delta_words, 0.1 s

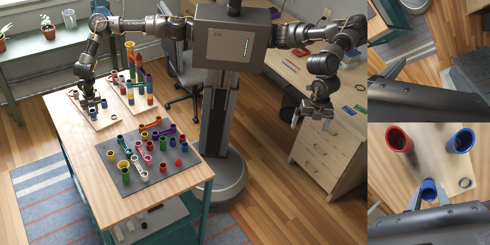R -461 1296 1347, 0 100 0, 93 0 38, 35. L 527 948 933, 0 100 -1, 99 0 -11, 110. Base. Camera 1368, 2 71 70, 100 -3 0

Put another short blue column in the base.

R down 1 close 35 L right 0 tipaway 0 B500500500
